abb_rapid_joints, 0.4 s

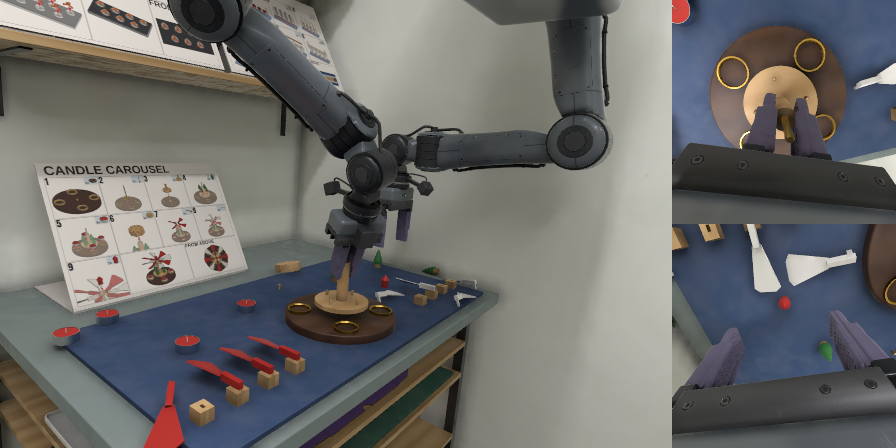R joints -19 1 -2 108 -6 -89 8, 320 -229 981, 0 0 -100, 0 100 0, 94. L joints 62 8 -128 100 -40 -52 -30, 276 3 959, 31 -13 -94, -37 -93 0, 20. Torso joints 716. Base. Camera -207 644 1203, 61 -77 -19, -77 -63 7
T_ROB_R: MoveAbsJ [-18.9,0.5,-1.5,107.8,-6.4,-88.7,7.9], vmax, fine, tool0;
T_ROB_R: g_MoveTo 94.0;
T_ROB_L: MoveAbsJ [61.5,8.0,-128.5,100.1,-39.8,-52.3,-30.2], vmax, fine, tool0;
T_ROB_L: g_MoveTo 19.9;
Set_torso [715.8];
Set_base [0.0,0.0,0.0];

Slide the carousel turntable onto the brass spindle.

T_ROB_L: g_MoveTo 35.9;
